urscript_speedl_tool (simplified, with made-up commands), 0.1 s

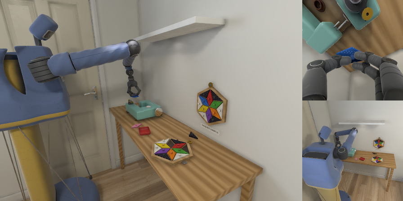R -193 388 1630, 11 98 19, -96 6 27, 4, tips 0 -15 158, 15 13 161, -15 9 159. Base. Camera 1355, -1 27 96, 100 4 0

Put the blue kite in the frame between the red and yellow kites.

speedl(in_tool([0.114, -0.216, -0.094, 0.22, -0.44, 0.39]), a=5)
rq_move(255)
set_thumb([0.000, 0.000, 0.000])
set_index([0.000, 0.000, 0.000])
set_middle([0.000, 0.000, 0.000])
set_base([0.000, 0.000, 0.00])
